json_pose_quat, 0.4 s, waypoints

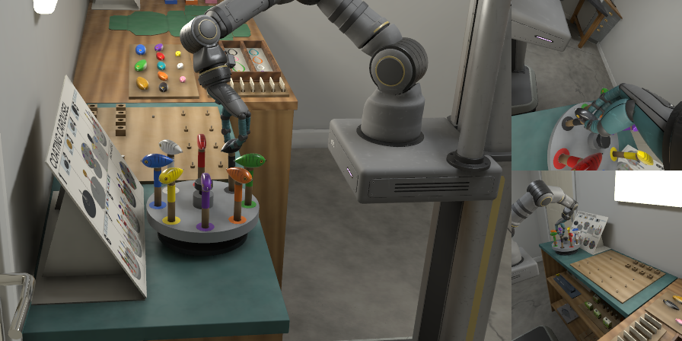R 431 136 172, 5 -5 -100, -58 81 -7, 11, tips 12 26 104, 20 50 106, 5 50 105. Base. Camera 619 1561 785, -15 -89 -43, -99 14 5
{"arm": {"position": [0.431, 0.136, 0.172], "rotation": [0.015, -0.304, 0.952, -0.033], "gripper": 0.011, "thumb": [0.012, 0.026, 0.104], "index": [0.020, 0.050, 0.106], "middle": [0.005, 0.050, 0.105]}, "base": [0.000, 0.000, 0.000]}

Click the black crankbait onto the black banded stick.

{"arm": {"position": [0.435, 0.133, 0.171], "rotation": [0.016, -0.312, 0.949, -0.033], "gripper": 0.000, "thumb": [0.013, 0.032, 0.104], "index": [0.020, 0.046, 0.105], "middle": [0.005, 0.047, 0.104]}}
